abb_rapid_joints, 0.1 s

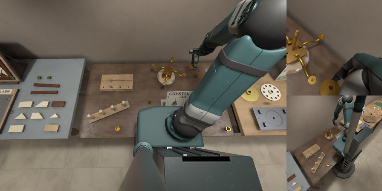R joints 23 17 123 24 -18, 448 -158 259, -38 -4 -92, 92 -12 -37, 22, tips 14 21 124, 14 71 125, 6 44 63. Torso joints 708. Base. Head 0 69. Camera -4 173 873, 36 0 -93, 0 -100 0
MoveAbsJ [22.7,17.2,123.2,23.9,-17.5], vmax, fine, tool0;
g_MoveTo 22.2;
Set_thumb [14.5,20.5,124.2];
Set_index [14.4,71.0,125.4];
Set_middle [6.4,44.4,63.1];
Set_torso [707.6];
Set_base [0.0,0.0,0.0];
Set_head [0.0,68.7];

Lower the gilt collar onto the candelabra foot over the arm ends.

MoveAbsJ [20.5,11.2,129.3,15.6,-1.4], vmax, fine, tool0;
g_MoveTo 7.3;
Set_thumb [16.0,40.4,119.3];
Set_index [17.3,51.5,120.4];
Set_middle [6.4,44.5,63.1];
Set_head [0.0,68.6];
